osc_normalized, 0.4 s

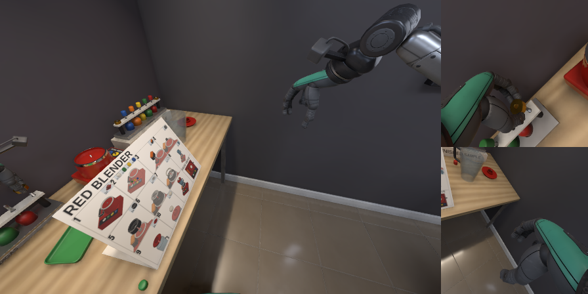R 497 -218 367, -1 1 -100, 97 26 -1, 63, tips 15 7 125, 24 85 125, 6 85 125, -10 40 66, -22 39 59. L 411 682 147, 1 0 -100, -47 -88 0, 23, tips 16 -26 124, 24 -63 125, 6 -64 125, -10 -43 56, -22 -41 51. Base. Head 0 36. Camera 112 0 567, 78 0 -63, 0 -100 0

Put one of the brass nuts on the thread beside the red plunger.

[0.000, 0.000, 0.000, 0.000, 0.000, 0.000, -0.31, 0.000, 0.000, 0.000, 0.000, 0.000, 0.000, 0.000, 0.000, 0.000, 0.000, 0.000, 0.000, 0.000, 0.000, 0.000, 0.020, -0.003, -0.061, 0.000, 0.000, 0.000, 0.83, 0.000, 0.000, 0.000, 0.000, 0.000, 0.000, 0.000, 0.000, 0.000, 0.000, 0.000, 0.000, 0.000, 0.000, 0.000, 0.000, 0.000, 0.000, 0.000, 0.000]
